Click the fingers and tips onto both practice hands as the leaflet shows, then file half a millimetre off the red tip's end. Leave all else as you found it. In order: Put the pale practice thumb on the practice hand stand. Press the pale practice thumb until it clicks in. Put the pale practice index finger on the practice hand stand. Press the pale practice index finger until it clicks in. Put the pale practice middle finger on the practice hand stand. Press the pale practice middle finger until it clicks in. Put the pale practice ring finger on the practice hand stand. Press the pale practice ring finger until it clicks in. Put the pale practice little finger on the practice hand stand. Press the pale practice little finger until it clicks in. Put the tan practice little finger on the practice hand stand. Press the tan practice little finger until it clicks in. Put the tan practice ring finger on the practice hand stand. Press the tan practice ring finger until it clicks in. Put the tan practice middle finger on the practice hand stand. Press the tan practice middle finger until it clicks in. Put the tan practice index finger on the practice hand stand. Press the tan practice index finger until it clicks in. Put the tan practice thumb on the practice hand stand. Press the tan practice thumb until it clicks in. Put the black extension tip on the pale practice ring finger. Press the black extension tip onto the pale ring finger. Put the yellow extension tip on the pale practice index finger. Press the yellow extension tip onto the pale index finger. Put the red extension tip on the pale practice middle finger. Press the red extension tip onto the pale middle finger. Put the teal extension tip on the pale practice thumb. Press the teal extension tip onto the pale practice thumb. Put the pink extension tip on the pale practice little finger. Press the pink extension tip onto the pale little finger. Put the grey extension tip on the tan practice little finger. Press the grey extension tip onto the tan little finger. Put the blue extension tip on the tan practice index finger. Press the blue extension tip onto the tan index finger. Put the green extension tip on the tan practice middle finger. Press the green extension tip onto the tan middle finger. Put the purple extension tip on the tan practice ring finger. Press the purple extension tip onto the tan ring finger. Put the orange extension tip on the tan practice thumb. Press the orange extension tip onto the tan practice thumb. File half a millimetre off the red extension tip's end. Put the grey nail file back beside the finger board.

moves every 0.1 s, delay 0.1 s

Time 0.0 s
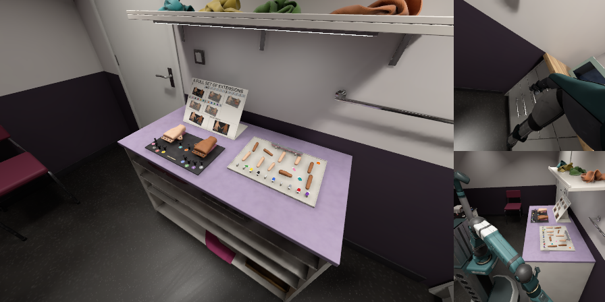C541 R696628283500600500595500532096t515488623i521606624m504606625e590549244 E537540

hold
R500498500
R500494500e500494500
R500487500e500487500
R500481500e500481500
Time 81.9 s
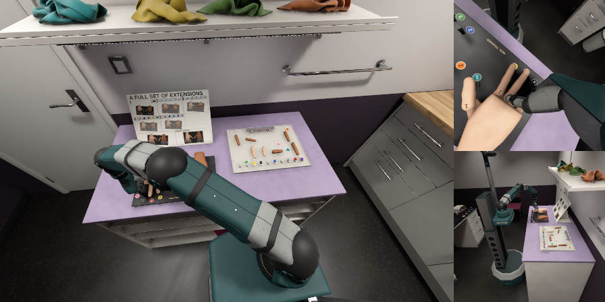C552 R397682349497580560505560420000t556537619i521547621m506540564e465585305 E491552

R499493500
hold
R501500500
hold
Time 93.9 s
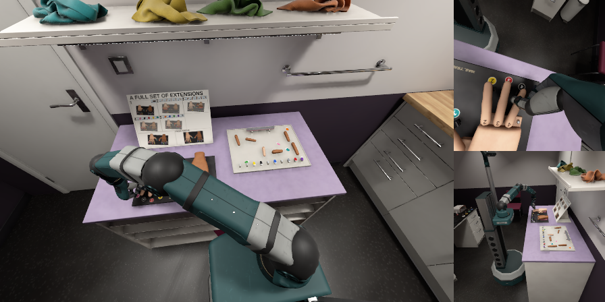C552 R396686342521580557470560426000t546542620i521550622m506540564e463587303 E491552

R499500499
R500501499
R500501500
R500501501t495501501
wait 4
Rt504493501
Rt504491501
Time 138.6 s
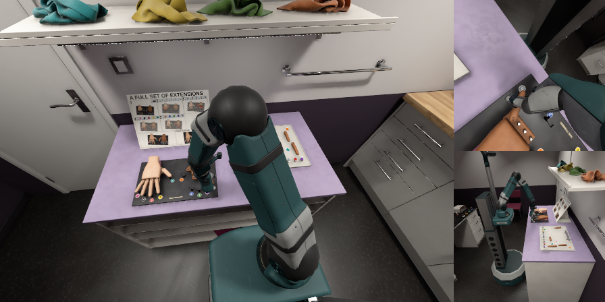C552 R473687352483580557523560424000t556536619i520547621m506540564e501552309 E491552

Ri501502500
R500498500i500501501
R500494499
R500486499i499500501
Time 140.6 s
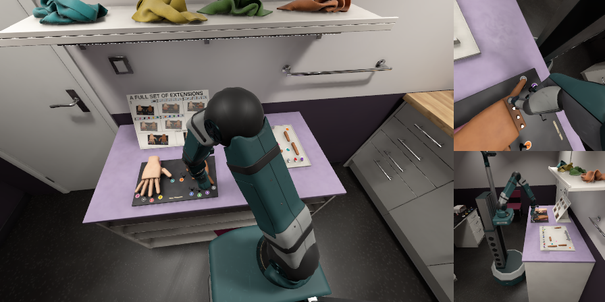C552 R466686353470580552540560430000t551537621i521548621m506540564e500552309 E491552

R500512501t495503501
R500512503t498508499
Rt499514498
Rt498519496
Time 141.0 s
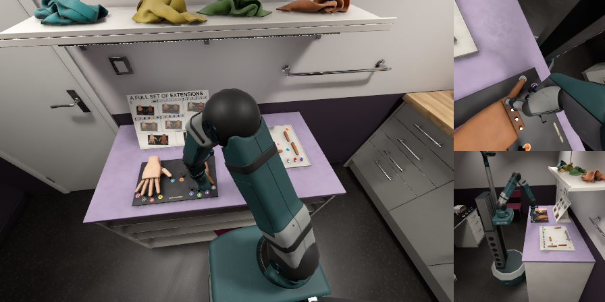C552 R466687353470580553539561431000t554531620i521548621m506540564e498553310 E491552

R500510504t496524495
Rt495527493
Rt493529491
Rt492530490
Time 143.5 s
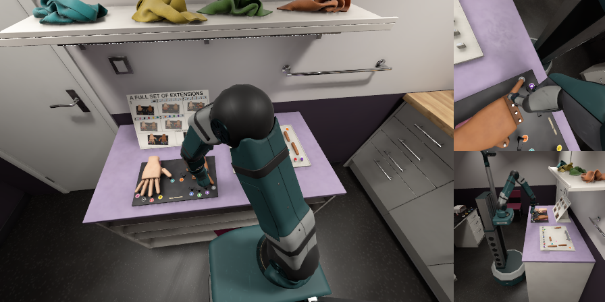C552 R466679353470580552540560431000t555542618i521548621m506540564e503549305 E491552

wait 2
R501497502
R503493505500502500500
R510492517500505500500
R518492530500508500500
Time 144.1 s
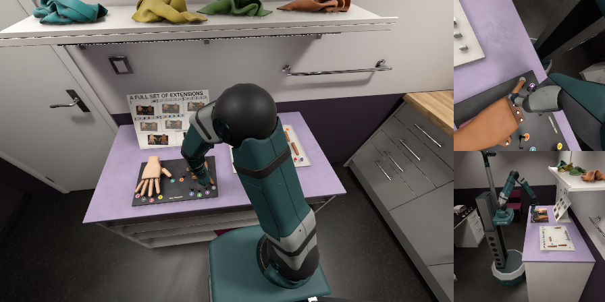C552 R467677355471580553539560430000t555542618i521548621m506540564e504548305 E491552

R526495544500511500500
R531498553500514500500
R534500557500514500500
R535501558501513500500
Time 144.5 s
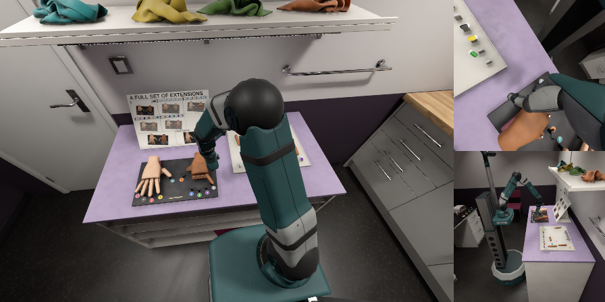C552 R479675375481580556526560424000t555542618i521548621m506540564e508551312 E491552

R536500558501512500500
R535500558501512500500
R534502556501511500500
R531505551500509500500
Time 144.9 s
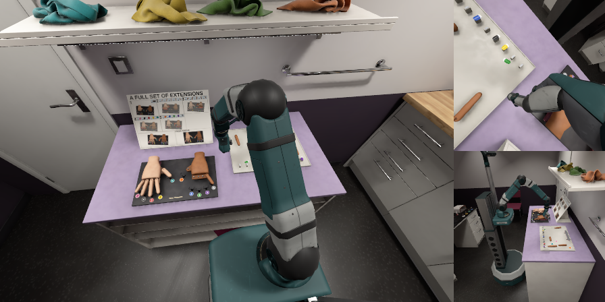C552 R496675403492580559511560421000t555542618i521548621m506540564e516561329 E491552

R525510541500507500500
R519515531501505500500
R513518522501503500500
R510519516501503500500
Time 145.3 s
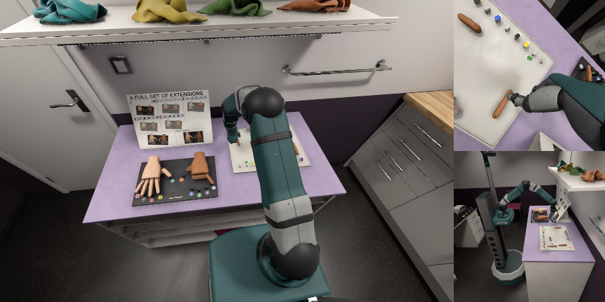C552 R506681417497580559505559420000t555542618i521548621m506540564e519571338 E491552

R507515510
R504510506
R502505503
hold
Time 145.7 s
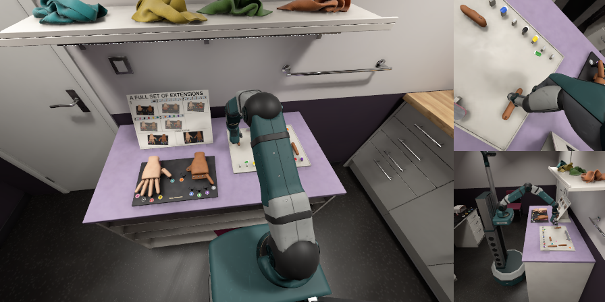C552 R508686420498580560503560420000t555542618i521548621m506540564e519575341 E491552

hold
hold
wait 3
R500505500500501500500
R500510499
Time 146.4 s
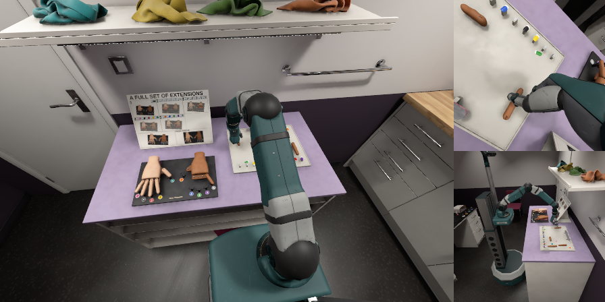C552 R508686421498580560503560420000t555542618i521548621m506540564e520576341 E491552

R500515499
R500517500
R500513500
R500508500
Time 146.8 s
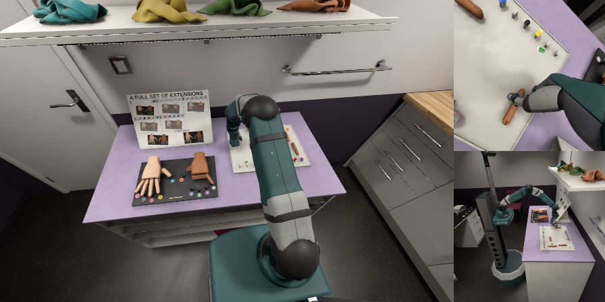C552 R508693420498580560502560420000t555542618i521548621m506540564e519579343 E491552

R500503500
hold
hold
Rt494500502
hold
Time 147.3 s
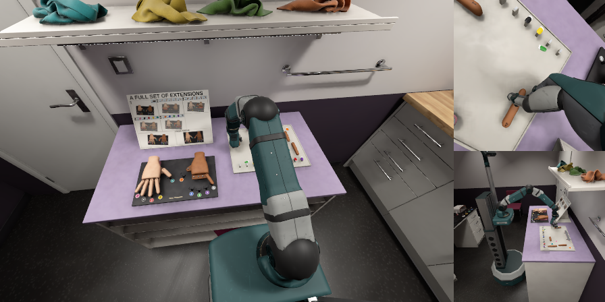C552 R508694420498580560502560420000t555542618i521548621m506540564e519580344 E491552

Rt494500502
Rt494500501
Rt494499501
Rt494499501i500499500
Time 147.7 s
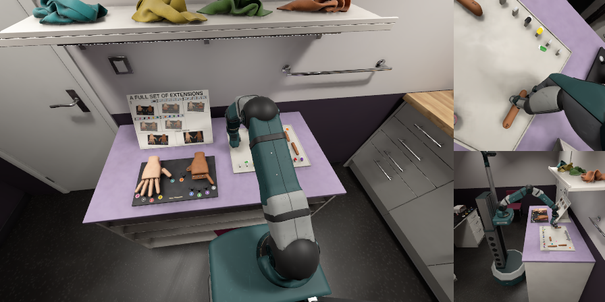C552 R508694420498580560502560420000t547541620i521548621m506540564e519580344 E491552

Rt494500501i500498500
Rt494501502
Rt494502502
hold
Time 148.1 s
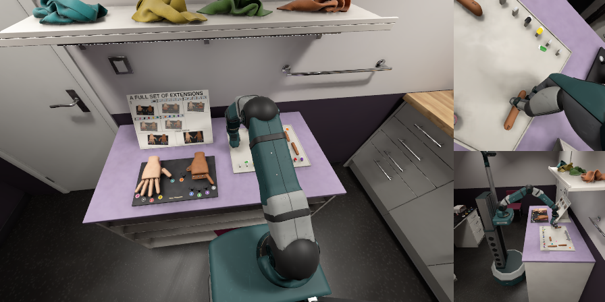C552 R508694420498580560502560420000t545539621i521547621m506540564e519580344 E491552

Rt495504500i500501500
hold
hold
R500498500
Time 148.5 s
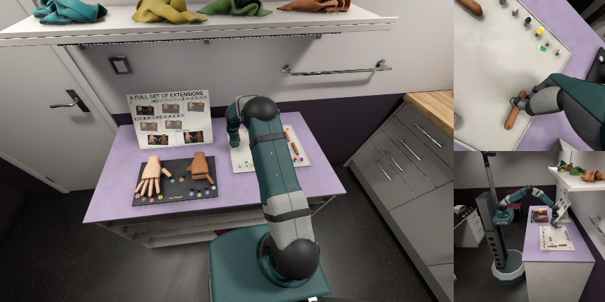C552 R508694421498580560502560420000t545540621i521548622m506540564e519580344 E491552

R500494500
R500487499
R499480496
R496470488
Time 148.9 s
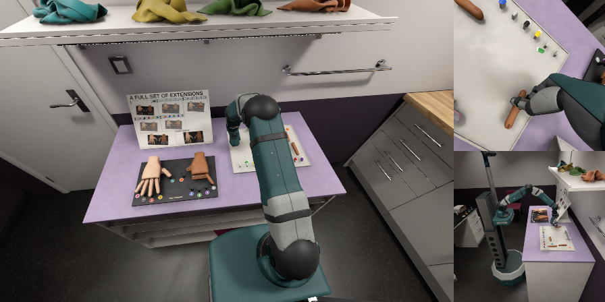C552 R508689420498580560502560420000t545541621i521549622m506540564e519576342 E491552

R491463479500501500500
R485464464500502500500
R480472451500502500500
R475484441499503500500
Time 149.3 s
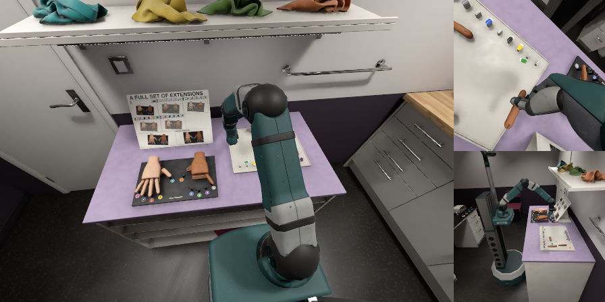C552 R502674405499579561501561421000t545541621i521549622m506540564e518561329 E491552

R472494435499503500500
R469499433499502500500
R468500433
R465501435
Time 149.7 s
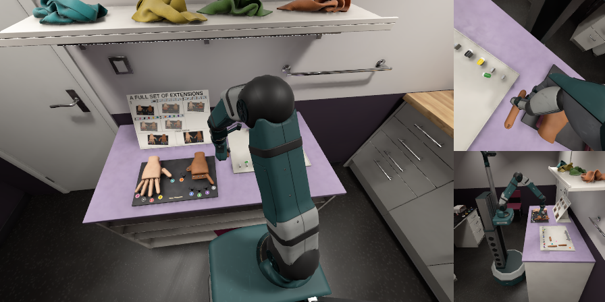C552 R490673381501580561498561421000t545541621i521549622m506540564e514552317 E491552

R462502438499498500500
R462505443499496500500
R466509448499495500500
R474516460500494500500
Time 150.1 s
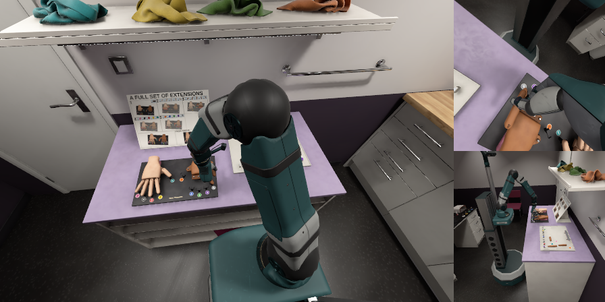C552 R475674355499580560501560420000t545541621i521549622m506540564e508546305 E491552

R482521472500494500500
R490519484
R495514493
R499507498500499500500
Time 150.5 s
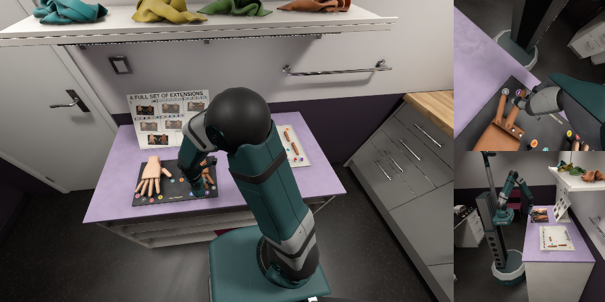C552 R468682344496580560506560420000t545541621i521549622m506540564e501548302 E491552

hold
R500500500
hold
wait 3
R499501503
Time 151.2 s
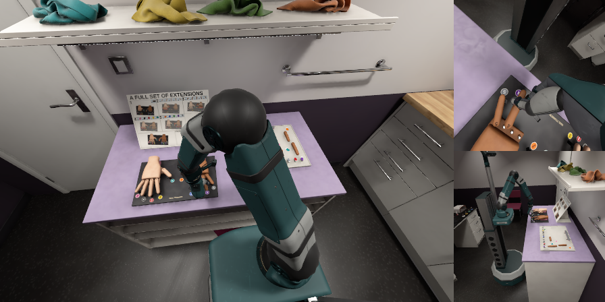C552 R468683344495580560506560420000t545541621i521549622m506540564e500549303 E491552

R498502506500501500500
R497503508
R497504509500501500500
R498504507500501500500
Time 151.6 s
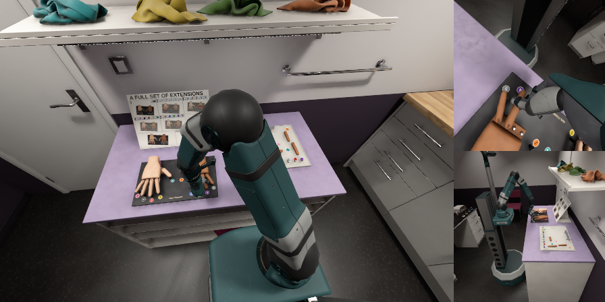C552 R466684347496580560505560420000t545541621i521549622m506540564e498551305 E491552

R499503503
R500502500
R501501499
R501501498
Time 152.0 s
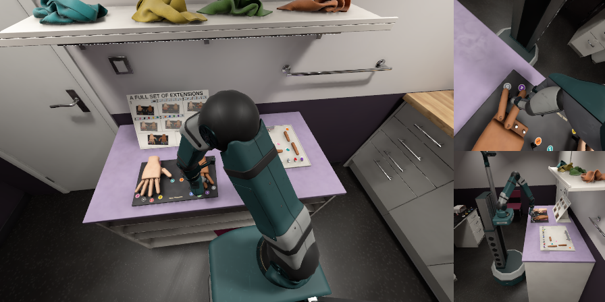C552 R466685348496580560505560420000t545541621i521549622m506540564e498552306 E491552

R500501499
R500501501
R500501502
R500501502
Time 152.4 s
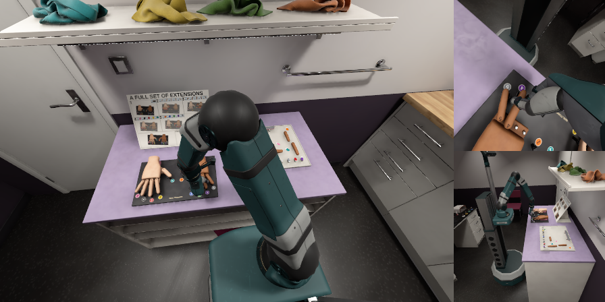C552 R466686348496580560505560420000t545541621i521549622m506540564e498552306 E491552

hold
R500501500
R500501499
R500501498
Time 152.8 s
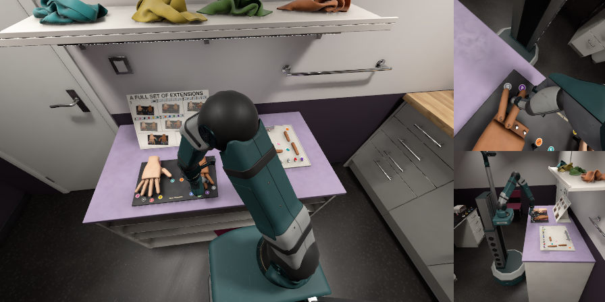C552 R466686348496580560505560420000t545542621i521549622m506540564e497552306 E491552

hold
hold
R500501500
R500501501
R500501501
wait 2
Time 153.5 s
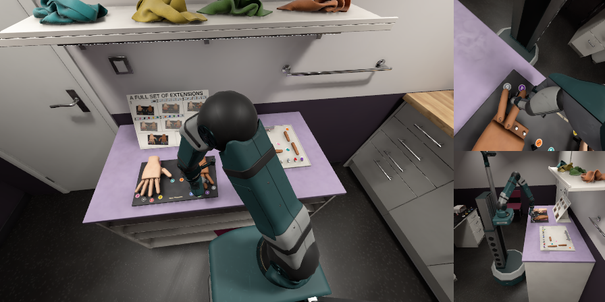C552 R466686348496580560505560420000t545541621i521548622m506540564e497552306 E491552

hold
Rt503496500i500498499
Rt504494501i500497498
Rt503494501i500497498
Rt503496500
Rt504501499i500500501
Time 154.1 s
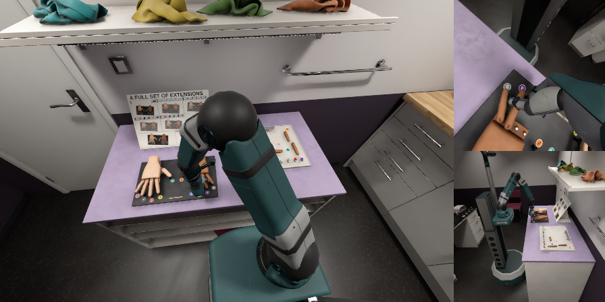C552 R466687348496580560505560420000t548536622i521546620m506540564e497553306 E491552

Rt504504498i500501501
Ri500502501
Rt503502498
Rt503501498
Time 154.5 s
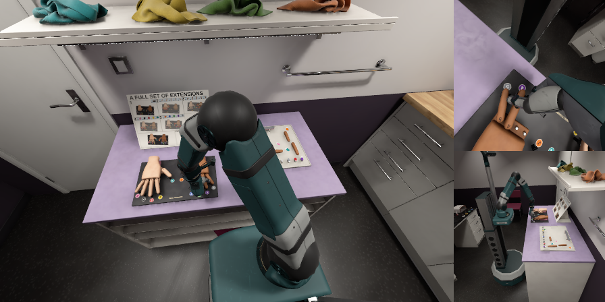C552 R466687348496580560505560420000t553538620i521547621m506540564e497553306 E491552

Rt503501499
Rt500499500
Rt499499501
Rt497498501
R500497500t497499501
R499494500
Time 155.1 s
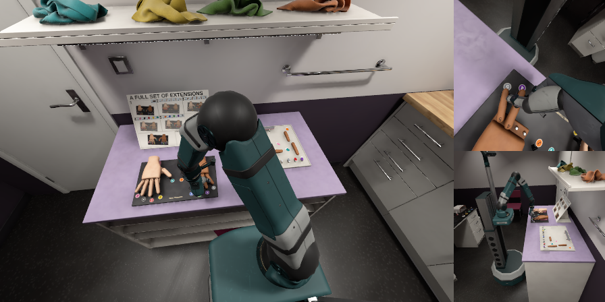C552 R466686348496580560505560420000t553538620i521548621m506540564e497553306 E491552

R499487499
R499481499
R500481500
R501486500
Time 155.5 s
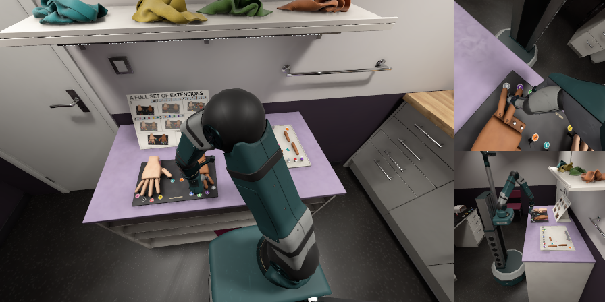C552 R466680348496580560505560420000t552538620i521548621m506540564e500550304 E491552

R500493500
hold
hold
hold
R497502504500496500500
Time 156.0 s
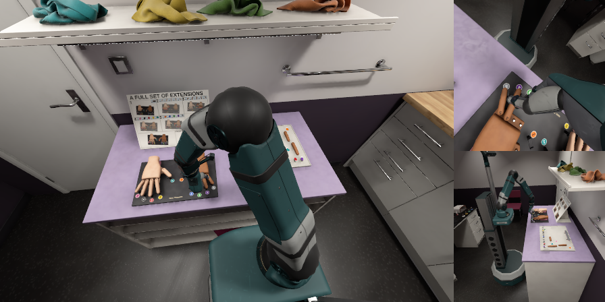C552 R466677348496580560505560420000t552538620i521548621m506540564e501548302 E491552

R493505509500493500500
R488510513500489500500
R486514514500487500500
R489516512500490500500
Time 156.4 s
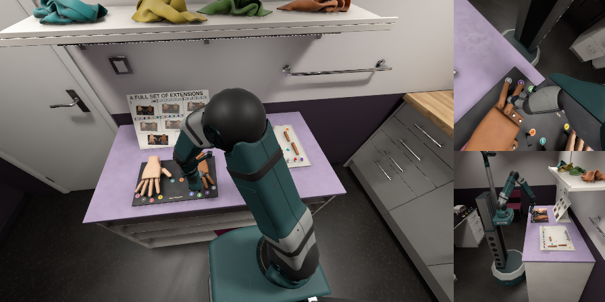C552 R463680351491580559513560421000t552538620i521548621m506540564e499550305 E491552

R494516507500494500500
R497513503
R500511501
R501512502t496501501
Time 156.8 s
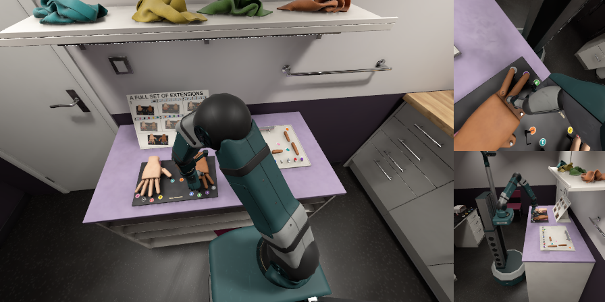C552 R459686354485580558521560423000t553536620i521548621m506540564e495555309 E491552

R501512503t497505500
Rt499510499
R501510503t499514498
Rt497519497
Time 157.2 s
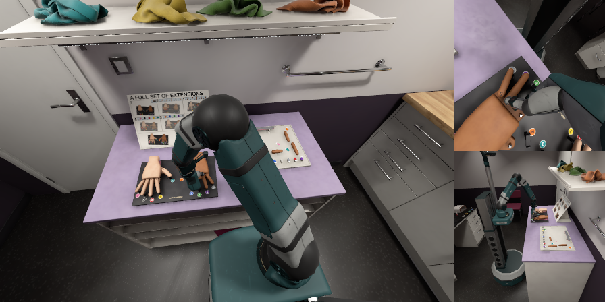C552 R459687354485580558520560423000t555532620i521548621m506540564e494556310 E491552

R502510504t496522495
Rt494525493
Rt494526491
Rt494524491
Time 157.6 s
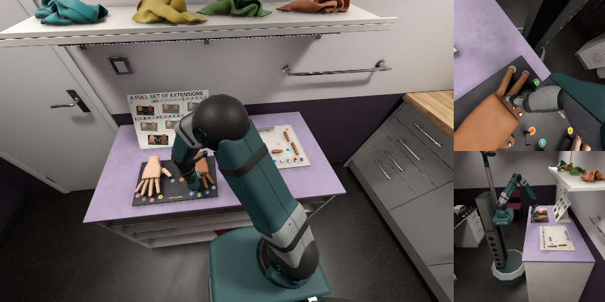C552 R458686355485580558521560423000t557536620i521548621m506540564e494556310 E491552

Rt495522491
R503511501
R503506501t494523491
R504500501t494524491
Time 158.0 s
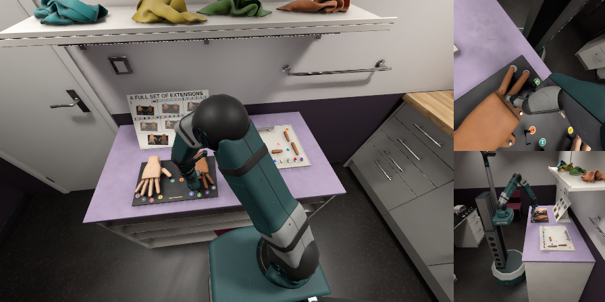C552 R458686355484580558521560423000t557536618i521548621m506540564e494556310 E491552

R504491500t494524492
R503482497t495521494
R501481497t498510498
R500486500t499487507
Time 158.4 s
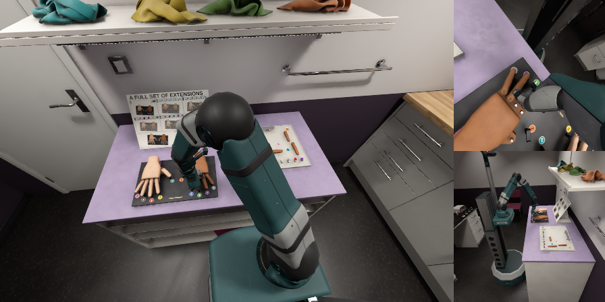C552 R459681354484580558521560423000t551558612i521548621m506540564e497552307 E491552

R500493501t500481508
Rt500483506
hold
Rt501495501
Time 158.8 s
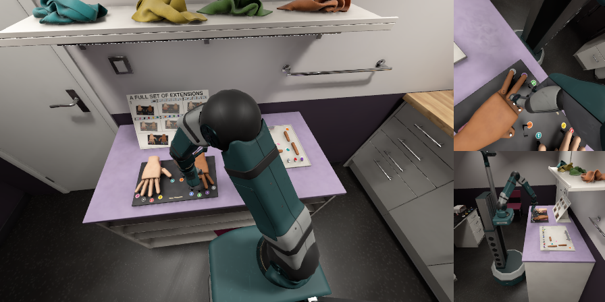C552 R459678354485580558521560423000t551542620i521548621m506540564e498551306 E491552

Rt496502500
Rt505503497
hold
hold
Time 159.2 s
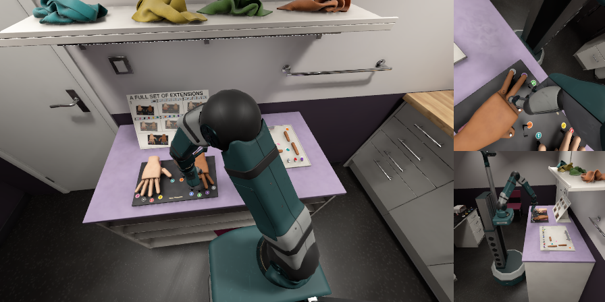C552 R459678354485580558521560423000t550540620i521548621m506540564e498551306 E491552

hold
hold
hold
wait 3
R502497501500502500500t500502499
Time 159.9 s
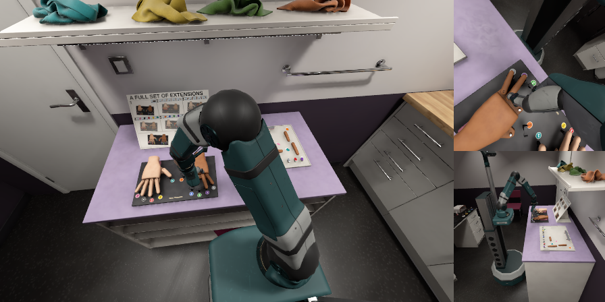C552 R459678354485580558521560423000t556541617i521548621m506540564e498551306 E491552

R505494503500505500500
R512493508500514500500
R520494513500524500500
R526497518500535500500
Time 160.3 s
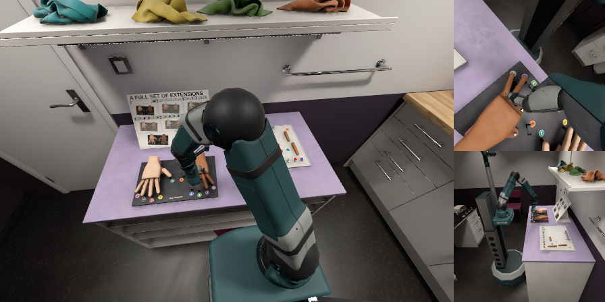C552 R462676356491580559513560421000t556543617i521548621m506540564e500550306 E491552

R529499521500543500500t500501500
R530500522500548500500
R530500523500550500500
R532500523500551500500t500499500
